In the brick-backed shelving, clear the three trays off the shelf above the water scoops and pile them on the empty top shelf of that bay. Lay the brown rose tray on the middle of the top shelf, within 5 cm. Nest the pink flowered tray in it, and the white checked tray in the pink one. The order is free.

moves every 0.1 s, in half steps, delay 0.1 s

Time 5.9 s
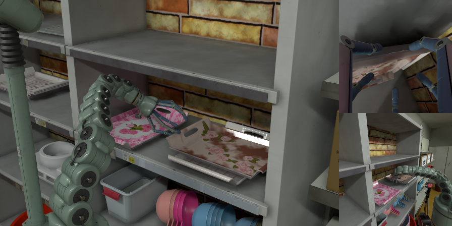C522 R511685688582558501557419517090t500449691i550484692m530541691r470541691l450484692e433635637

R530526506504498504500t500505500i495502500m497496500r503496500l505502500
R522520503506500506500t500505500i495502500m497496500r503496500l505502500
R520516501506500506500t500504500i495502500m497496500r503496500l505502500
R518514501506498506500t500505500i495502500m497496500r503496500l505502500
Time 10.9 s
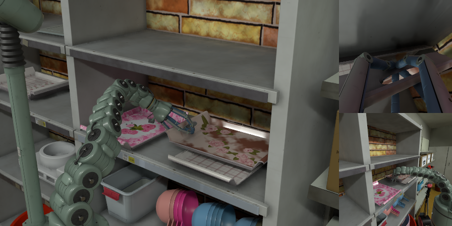C522 R523692690580560503559421516002t500491691i509497691m504506692r498503691l495498693e444640639

hold
hold
R498496496489500487500
R498496498487500485500
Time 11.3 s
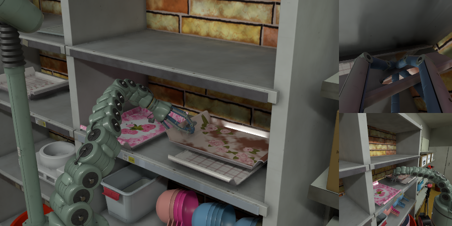C522 R523692690580560503558420516002t500491691i509497691m504506692r498503691l495498693e444640639

R498496498489500485500t500527486m477466474l542513472
R500496498491500486500m477465474
R500496496m477466475l542513472
R498496496491500488500m477466475
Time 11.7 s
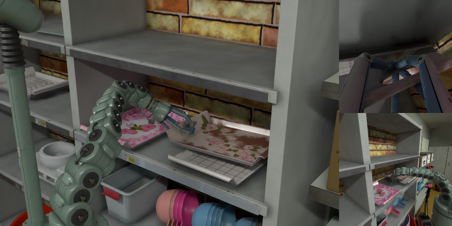C522 R524692690582557501556419518002t500491691i509497691m504506692r498503691l495498692e444641640

Rm477466475l542513472
R498496498491500488500m477465475l542513472
Rm477465475l543513472
R498496498m477465475l543513472
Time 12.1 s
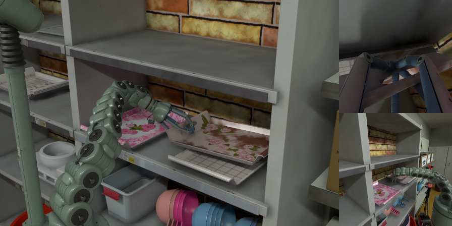C522 R524692690582557501556419518002t500490691i509497691m504506692r498503691l495498692e444642640

R496492494491496488500m477465475l543512472
R495488488491492488500m478465475l543512472
R491480478491488490500m478465475l543512472
R486474469492482492500m478465475l543512472
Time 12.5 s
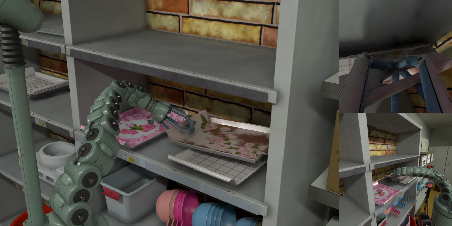C522 R523691689583556504554419521002t500490691i509497691m504506692r498503691l495498692e442640638

R484468465494478492500m478465475l543512472e439448449
R480464461493476490500m478465475l543512472
R480462457491474490500m478465476l543512472
R469460456491470490500m478465476l543512472e434462436
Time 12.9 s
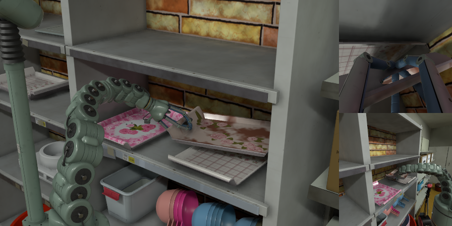C522 R520685683580557518551419529002t500490691i509497691m504506692r498503691l495498692e430628629

R467452456493466490500m478465476l543512472e444456427
R463450450493464488500t501527487m479465476l543512472e455448416
R457448452493462488500t501527487m479465476l543512472e469438410
R457450452493462488500t501527487m479465476l543512472e483440403
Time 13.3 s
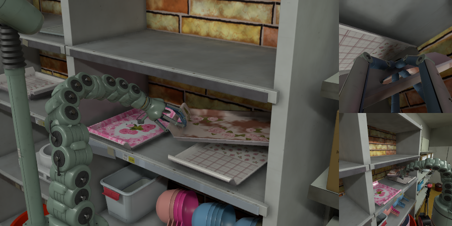C522 R513677675572558537543420542002t500490691i509497691m504506692r498503691l495498692e422615612

R457456450495462488500t501527487m479465476l543512472e498448396
R455458452495464490500m479465476l543511472e508456391
R453458455495462490500m479465476l543511472e516464387
R453458455497462488500t501527487m479465476l544511472e521476383
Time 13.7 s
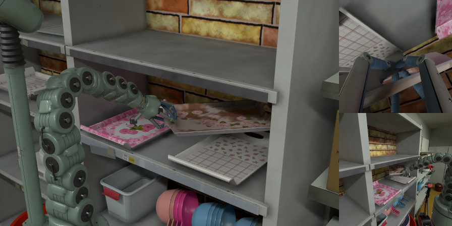C522 R502668666559559555530421553002t500490691i509497691m504506692r498503691l495498692e426601588

R455458452499462488500t501527487m479465476l544511472e523488382
R453456455499462488500t501527486m479465475l544511471e526498384
R455454456501462488500t501527486m479465475l544511471e526508388
R454456459501462488500t501527487m480465476l544511472e528518394
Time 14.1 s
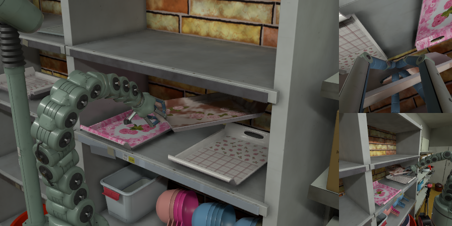C522 R490662657540561569513422561002t500490691i509497691m504506692r498503691l495498692e437597561

R453456457503462490500t501527487m480465476l544511472e526526400
R453456457503464490500t501527486m480465476l544511471e525534406
R455460456503464490500t501527486m480465476l544511471e523538419
R452460459505462490500t501527486m480465476l544511471e524542429
